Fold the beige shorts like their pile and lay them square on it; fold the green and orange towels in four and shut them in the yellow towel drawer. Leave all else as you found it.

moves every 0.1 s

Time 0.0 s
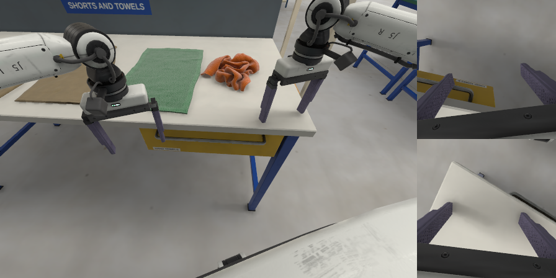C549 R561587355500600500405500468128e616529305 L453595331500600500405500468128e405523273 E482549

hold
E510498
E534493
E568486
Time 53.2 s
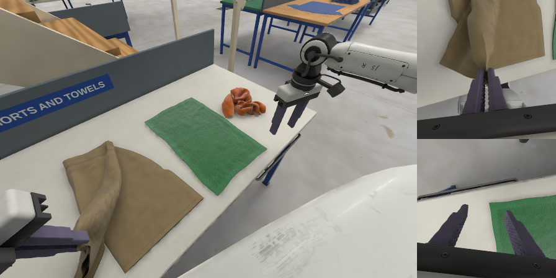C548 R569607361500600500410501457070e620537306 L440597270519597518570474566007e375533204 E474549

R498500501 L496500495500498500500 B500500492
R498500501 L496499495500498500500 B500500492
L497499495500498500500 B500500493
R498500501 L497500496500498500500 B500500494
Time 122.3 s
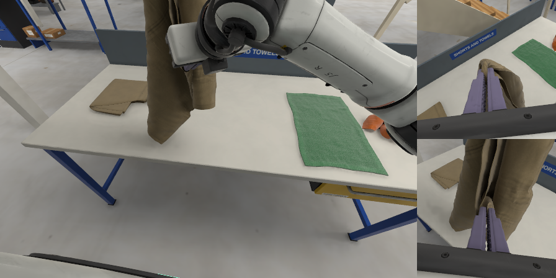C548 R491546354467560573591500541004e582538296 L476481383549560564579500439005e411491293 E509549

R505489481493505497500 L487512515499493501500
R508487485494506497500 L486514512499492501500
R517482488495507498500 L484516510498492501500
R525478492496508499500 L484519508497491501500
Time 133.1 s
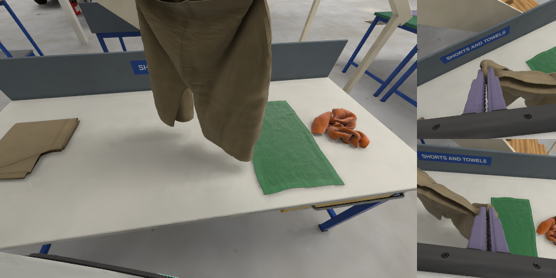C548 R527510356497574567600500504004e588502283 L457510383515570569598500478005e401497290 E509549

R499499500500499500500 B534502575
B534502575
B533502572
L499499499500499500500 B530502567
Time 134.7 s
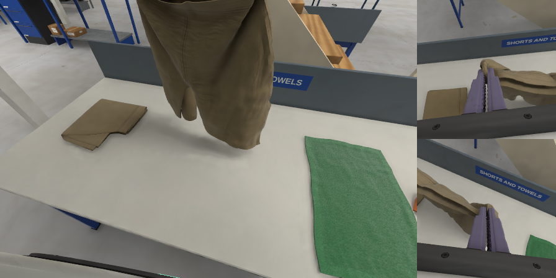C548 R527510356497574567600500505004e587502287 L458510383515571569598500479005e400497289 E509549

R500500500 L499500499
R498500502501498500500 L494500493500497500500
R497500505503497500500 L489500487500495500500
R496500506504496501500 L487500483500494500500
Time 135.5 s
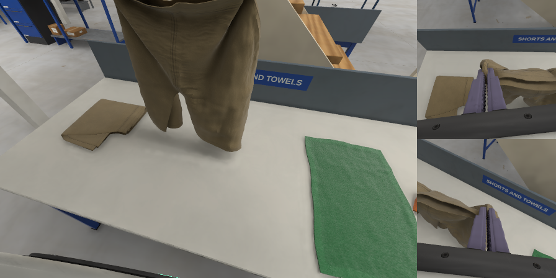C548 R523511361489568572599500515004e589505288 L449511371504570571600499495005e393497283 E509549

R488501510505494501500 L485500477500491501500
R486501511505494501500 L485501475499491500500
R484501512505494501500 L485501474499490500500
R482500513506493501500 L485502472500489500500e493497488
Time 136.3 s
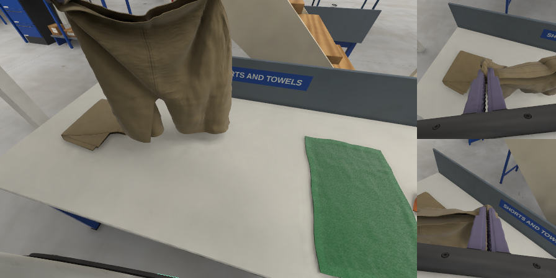C548 R505513373470554578593500536004e585512292 L437512345481570568596500528005e387496274 E509549

R464502519508490504500 L488503464499485500500
R462502518508491503500 L492502466500485500500
R462502515508491503500 L495502469500485501500
R464501512507491504500 L497502473499486501500e509484496
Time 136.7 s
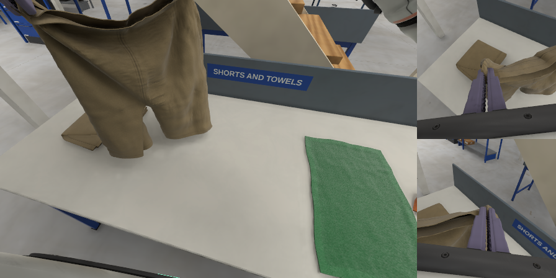C548 R488514381456544578587500549004e578517295 L434514331466570563588500548005e388493272 E509549

R467501510506492504500 L500501477499488500500e509481490
R468501508506493504500 L501501479500489500500e509480487
R468501506506494504500 L500501481500490500500e510481487
R470501505505494503500 L501501483499491500500e510482488
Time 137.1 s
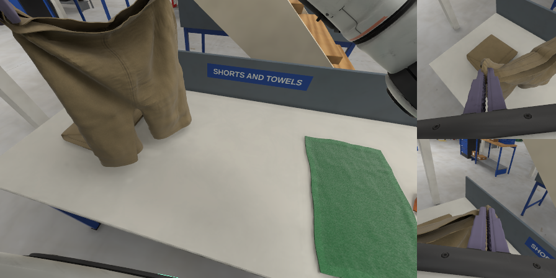C548 R474514384446535577582500557004e570521297 L434514322456570556579500561005e392485267 E509549

R472501504504494503500 L502502485499491500500e510484490
R474501504504495503500 L502501487500491500500e510486492
R476500503504495503500 L501501489500492500500e509488492
R477500502503495503500 L501500490500493500500e508489493
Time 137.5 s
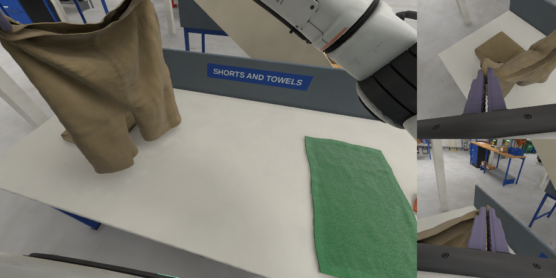C548 R463515386439529574577500564004e563524297 L434515317450570550571500571005e396478263 E509549

R479500501503496502500 L501500491500493500500e508490495
R480500500503496502500 L501501492500494500500e508491496
R481501500503496502500 L502501494500495500500e508493496
R489500500 L501500497500496500500
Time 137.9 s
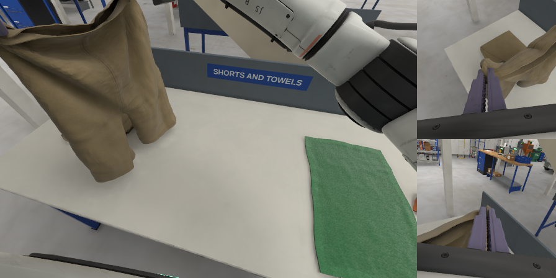C548 R454515386434525571573500568004e557525297 L435515314446570546565500576005e400474261 E509549

hold
R501499500 L500499499
hold
R500500500
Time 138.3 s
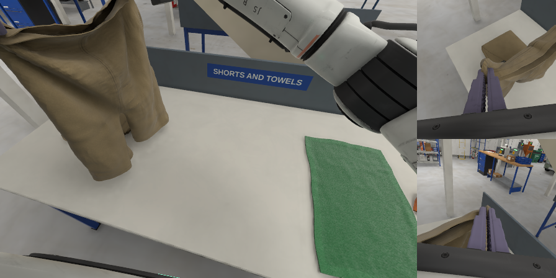C548 R454515386434525571573500568004e556526297 L435515314446571545564500577005e400474261 E509549

hold
hold
hold
R500500500 L501501500
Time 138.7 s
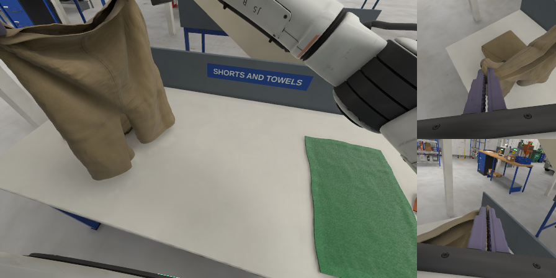C548 R454515386434525571573500568004e556526297 L435515314446571545564500577005e400474261 E509549

R502507499 L503508499500502500500
R504515499 L504515498500503500500
R506518499 L505517498500503500500
R507517498 L507517498499503500500
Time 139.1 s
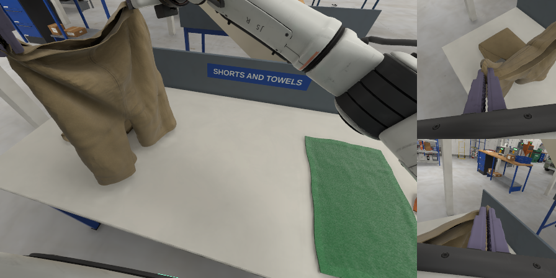C548 R456521385434525571573500568004e559529298 L437521313447571548567500574005e400475262 E509549

R509517498499500500500 L509517497499503499500
R510517497498499499500 L510517496498502498500
R512517497498499498500 L512516496497501498500
R513517496497499497500 L514516496497501497500
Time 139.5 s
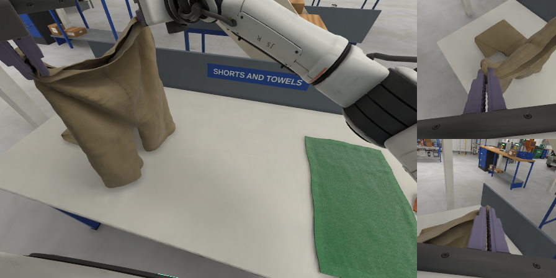C548 R461529384434528570573500569004e565534298 L442529312451573547569501572005e401475264 E509549

R516517496497500497500 L516517495498501497500
R518518495497500497500 L518518495498501497500e511494505
R519518494497499497500 L519518495497501497500e513494505
R520519494497499497500 L520519495497502497500e513495508
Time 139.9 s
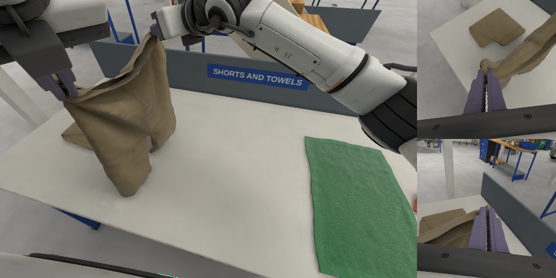C548 R469537382435534568572500569004e572536298 L449537310455577545570500571005e406473267 E509549

R520520495497499497500 L521520494497502497500
R520521495496499497500 L520521494497502497500
R521523494496499497500 L520523494496502497500
R521524494496499496500 L521524494496502496500
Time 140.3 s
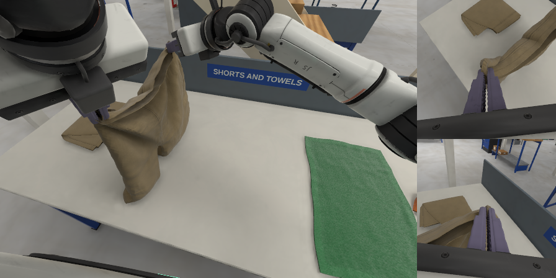C548 R478547379436541565571500570004e580540296 L458547307459581542572500569005e413472272 E509549

R521525494496499496500 L522524494496502496500
R522525493496499496500 L523525494496502496500
R523526493496499496500 L524526493496502496500
R524527494496499496500 L524527493496502496500
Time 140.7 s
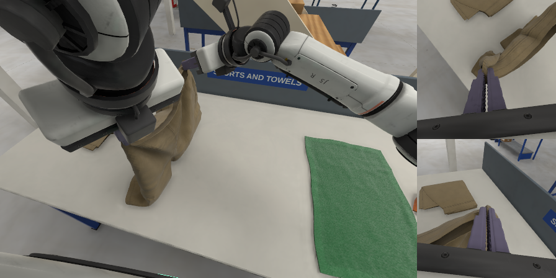C548 R488558377438548562570500571004e588543293 L469558305465585539574500567005e421472279 E509549

R524527494496499496500 L524527493496502496500
R525528493496499496500 L525528493495502496500e522504513
R525528493496499495500 L525528493495503496500e523505513
R524527493496499495500 L524526493496502496500
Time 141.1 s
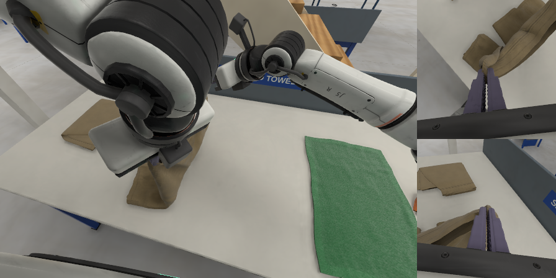C548 R498570374441556558569499572004e596547290 L479570302471590534577501564005e431474285 E509549

R515517496 L515516496497501497500
R505506499499500499500 L505506499
R499500500499500500500
hold
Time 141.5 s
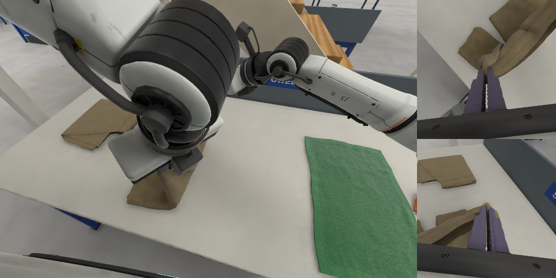C548 R501573373441558556569500572004e598548289 L482573301473591532577500564005e435476288 E509549

hold
hold
R500499500
hold
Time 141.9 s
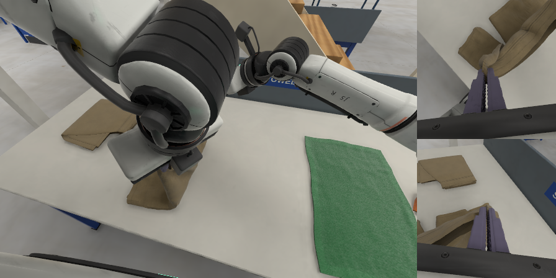C548 R501573373441558556569500572004e598548289 L482573301473591532577500564005e435475288 E509549

R500498500
L500500499500501500500
hold
R500500500 L500499500
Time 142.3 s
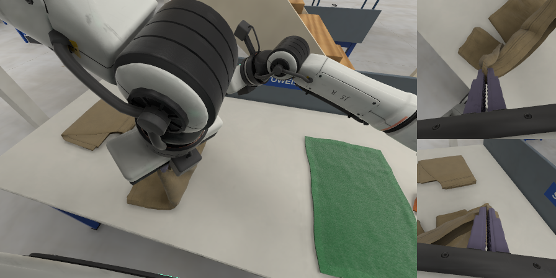C548 R501573373441558556569500572004e598547289 L482573301473591532577500563005e435475288 E509549

hold
R505506499499500499500 L505505499
R515517496498499497500 L515517496498501498500
R524527493496499496500 L524527494496502496500
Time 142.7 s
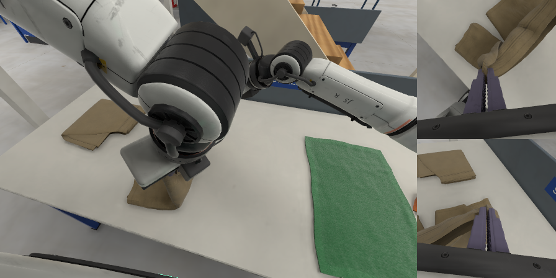C548 R505577372443561555569499572004e600548288 L486578300475592531578500563005e438477290 E509549

R527530493495499496500e515504490 L526530493495502496500
R526529493496499496500e514502491 L526529493495503496500
R525528493496499495500e512504491 L525528492495503496500
R524529492496499495500 L525528492495502496500
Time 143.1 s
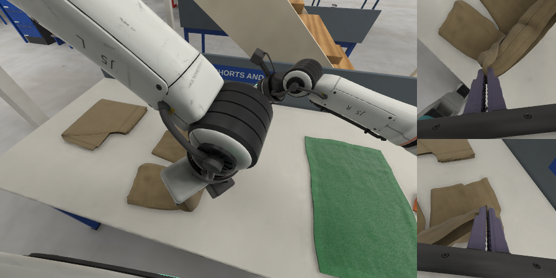C548 R516590369446568550568500573004e606550283 L497591297481595524580501560005e449483296 E509549

R524528493496499496500 L524527493496502496500
R524527494496499496500 L524527494496502496500
R523526494496499496500 L523526494496502496500
R522525494496499495500 L522525494496502497500
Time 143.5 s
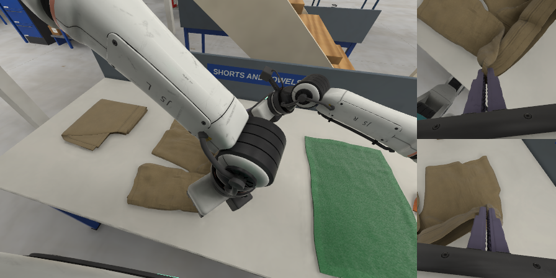C548 R527602366450574545567500574004e610553280 L507603294486597519582500558005e458491301 E509549

R521524494496499496500 L521524494496502497500
R521524494496500496500 L521523494496502497500
R520523494496500496500 L520522494496502497500
R519521494497499496500 L519521495496502497500
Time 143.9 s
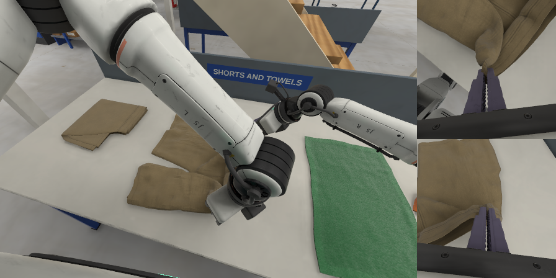C548 R536612364454579540566500575004e612555277 L516613292491599513583501556005e466500304 E509549

R519521495497499496500 L518520495497502497500
R518520495497499497500 L518520495497502497500
R516519495497499497500 L517519495497502498500
R516518496498500497500 L516518496497502498500
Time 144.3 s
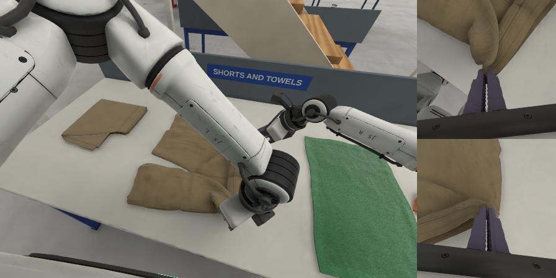C548 R543621362458583536565500576004e613557275 L524621290494599509585500553005e471508305 E509549

R515517496498500497500 L515517496497502498500
R515517496498500497500 L514516496497501498500
R514516496497499497500 L514515496497501498500
R513515496498499497500 L514515496497501498500e503522504
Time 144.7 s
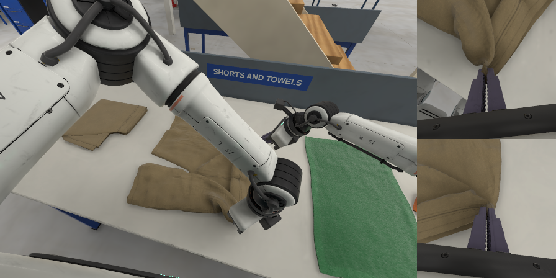C548 R550628360461586533565500576004e614558274 L530628288497600504586501552005e475515306 E509549

R513514497498499498500 L513515496498501498500e500528506
R513515497498500498500 L512514497498501498500e498528506
R512514497498500498500 L512513497498502498500e499525504
R510512497498500498500 L510511497498501498500
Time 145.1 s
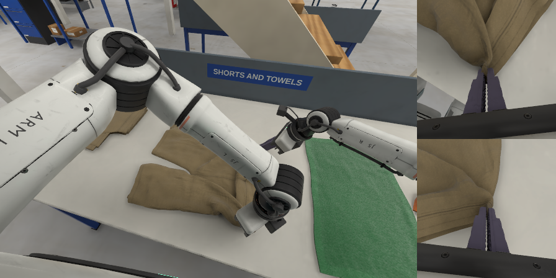C548 R555634359463588531564500576004e614560273 L536634287499600501586500550005e475527308 E509549

L506506498
hold
hold
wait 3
L499500498500500500510
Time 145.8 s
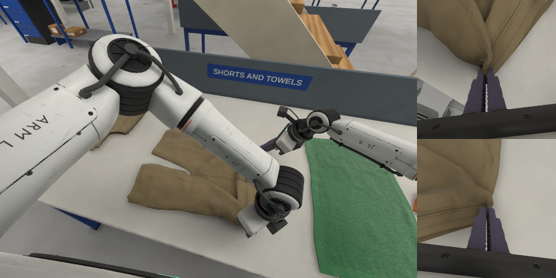C548 R556635359464588530565500576004e614560273 L537635287500600500586500551005e476529308 E509549

L499500497500500500524
L499500496
L499500496500501500537
L499499496
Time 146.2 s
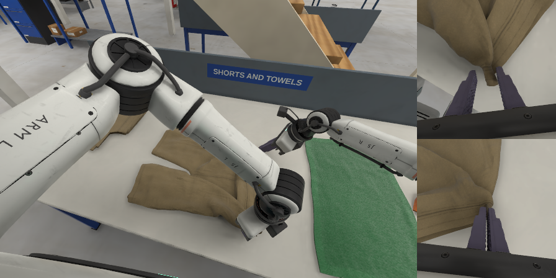C548 R556635359464588530565500576004e614560273 L536635285500600500587500550044e476528308 E509549

L499498496500500500506
L499495496
L499490496
L499480496
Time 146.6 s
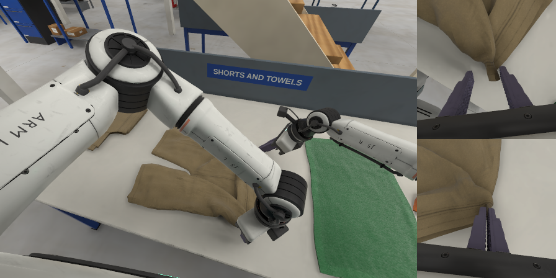C548 R556635359464588530565500576004e614560273 L536633283500600500587500550050e476527308 E509549

L499472497
L499471497
L498474498499501500500
L495480499499504500500
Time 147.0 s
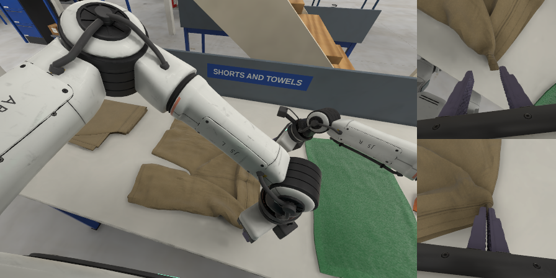C548 R556635359464588530565500576004e614560273 L535621282501600500587500550050e473520308 E509549

L491485501500506501500
L486487502500507501500
L482488503500507500500
L476488505500507500500
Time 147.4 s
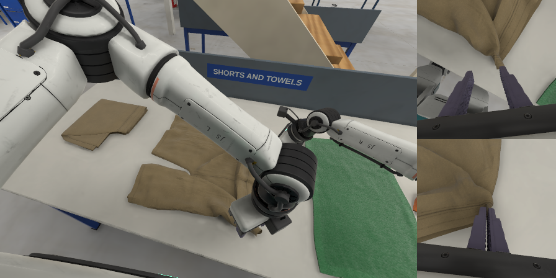C548 R556635359464588530565500576004e614560273 L529615283500600500591500541050e467515310 E509549

L470489506500507500500
L465489507500508500500
L461490508500508501500
L457491509500508501500
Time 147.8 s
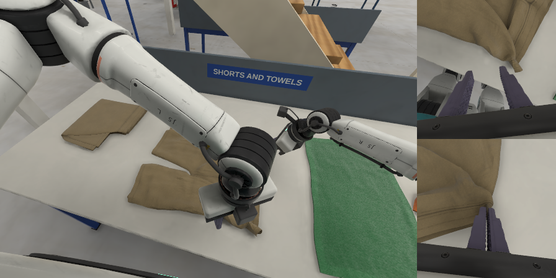C548 R556635359464588530565500576004e614560273 L515610286501600501595499530050e451511311 E509549

L454492509499508501500
L451492510500509501500e447491494
L449492511500509501500e444492489
L450493510500508501500e442497486
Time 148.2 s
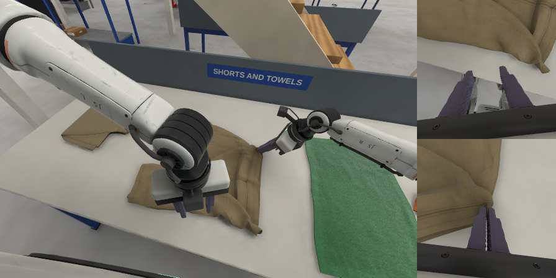C548 R556635359464588530565500576004e614560273 L494606290500600500599500517050e427507309 E509549

L450494510500508501500e442500481
L452494510500509501500e443502476
L454494509500509501500e446505472
L457495509500509501500e452507470
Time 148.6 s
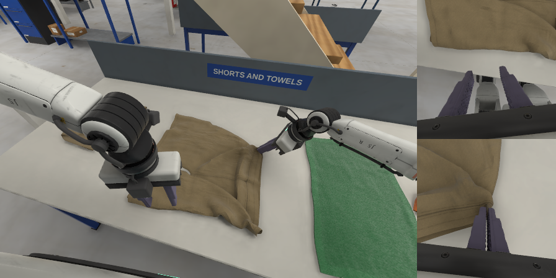C548 R556635359464588530565500576004e614560273 L473603294501600500600499504050e402509298 E509549

L460495508500509501500e457509469
L462496507500510501500e461511468
L464496507500511501500
L465496507500511501500e468522467
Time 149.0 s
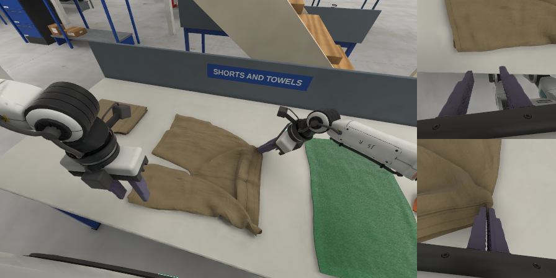C548 R556635359464588530565500576004e614560273 L458602296501600500600499491050e384515283 E509549

L466496507500511501500e470526466
L467496506500510501500e476521467
L468497506500510501500
L470497506500510501500
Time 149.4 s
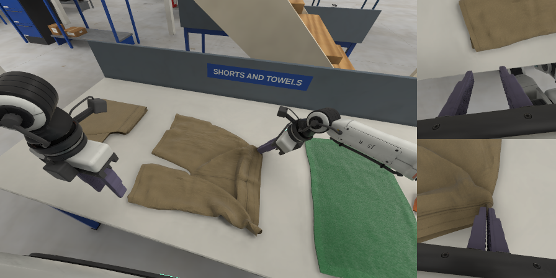C548 R556635359464588530565500576004e614560273 L441600299501600500596500474050e373525268 E509549

L471497506500509501500
L473498505500508501500
L474498505500508500500
L475498505500508500500
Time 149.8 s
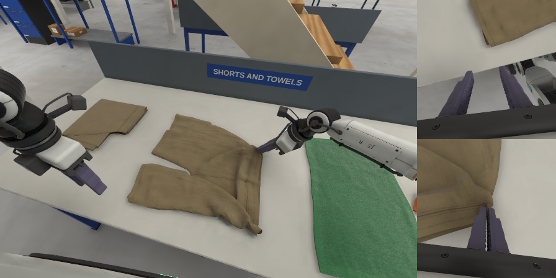C548 R556635359464588530565500576004e614560273 L429599302501600500592499461050e369532257 E509549

L476498504500507501500
L477499504500507501500
L478499504500507500500
L479499504500507500500
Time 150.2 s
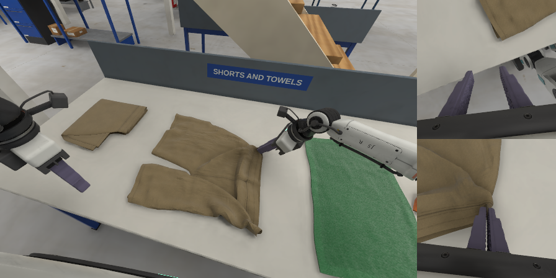C548 R556635359464588530565500576004e614560273 L419598303501600500587499451050e367537249 E509549

L479499504500506501500
L480500504500506501500
L481500503500505500500e500511490
L488500502500503500500e500509494
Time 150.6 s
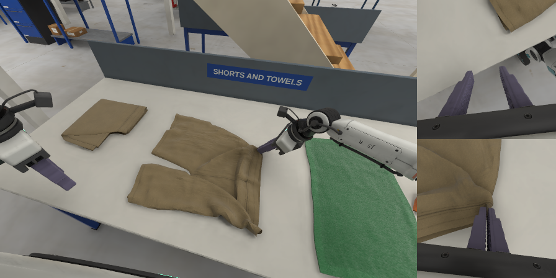C548 R556635359464588530565500576004e614560273 L410598305500600500583499444050e367540244 E509549

Le500502499
hold
hold
L504503505500504500500
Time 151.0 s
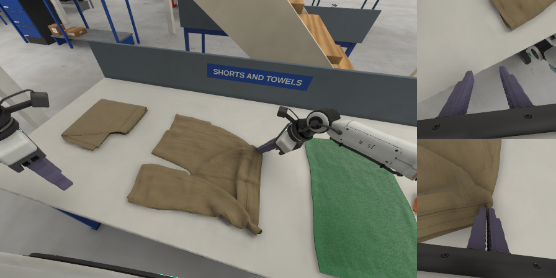C548 R556635359464588530565500576004e614560273 L409598305500600500582500443050e367541244 E509549

L507506510500508500497
L509508512500509500500
L510508513501510500500
L510509514501511500500
